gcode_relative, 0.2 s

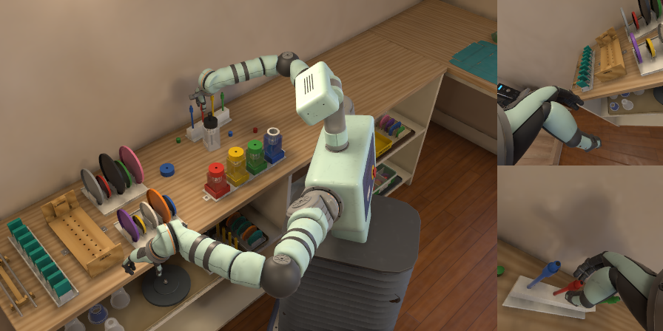R 643 -369 127, 0 0 -100, 63 -77 0, 26, tips 13 20 104, 20 59 105, 5 60 105. L 485 464 201, 0 0 -100, -99 -14 0, 60, tips 13 -3 104, 20 -75 105, 6 -76 105. Base. Camera -23 1183 1361, 21 -70 -68, -96 -29 0

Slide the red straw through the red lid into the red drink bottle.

T1 G91 G1 X0.0 Y0.0 Z-0.9 A0.0 B0.0 C0.0 S19.5
T1 M100 (thumb) 0.1 2.0 0.0
T1 M100 (index) 0.0 -3.0 0.0
T1 M100 (middle) 0.0 -2.3 0.0
T2 G91 G1 X0.0 Y0.0 Z0.0 A0.0 B0.0 C0.0 S60.3
